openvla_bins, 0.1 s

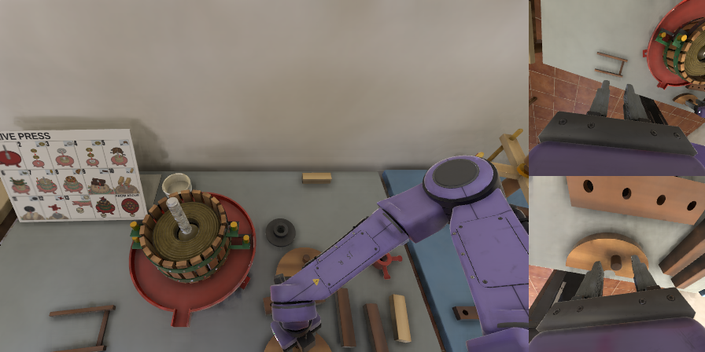R 79 388 593, 13 77 62, 87 -40 31, 51. L -461 127 400, 0 61 79, 98 -14 11, 28. Base. Head 0 52. Camera 755, 0 -62 -79

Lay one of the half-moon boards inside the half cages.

128 128 128 128 128 128 137 128 128 128 128 128 128 75 128 128 128 128 128
